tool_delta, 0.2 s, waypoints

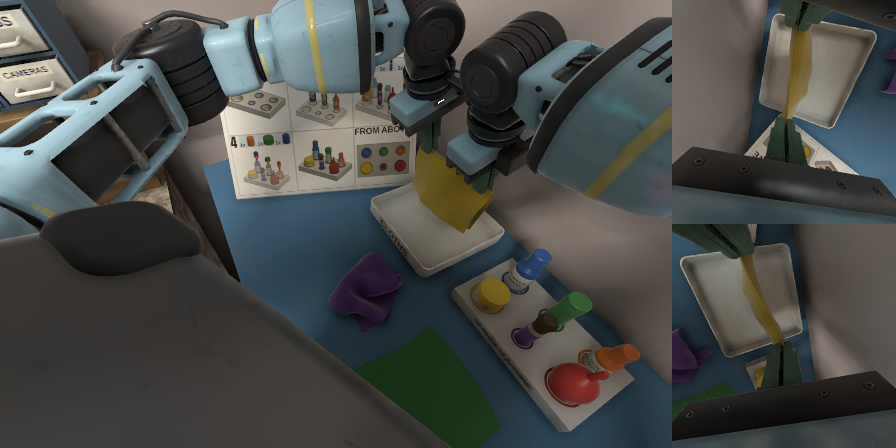R 236 330 340, 29 94 16, 84 -33 43, 2. L 168 328 438, 27 95 14, -84 31 -44, 2. Base. Head 36 52. Camera 482, 0 79 62, 100 0 0

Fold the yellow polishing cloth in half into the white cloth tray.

R499516511502500499498 L498477511501499500498 B500500500 E500500
